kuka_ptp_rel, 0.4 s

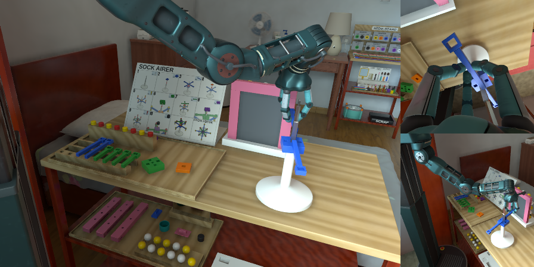R joints 4 48 57 40 -96 98, 646 28 1004, 10 -1 -100, -11 -99 0, 10, tips 0 -11 150, 16 9 152, -9 5 150. Torso joints 771. Base. Camera 0 -605 1340, 43 80 -42, 89 -46 3

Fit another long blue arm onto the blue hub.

PTP_REL {A1 -0.29, A2 -0.76, A3 0.29, A4 -0.23, A5 0.60, A6 0.12}
GRIP(0.0)
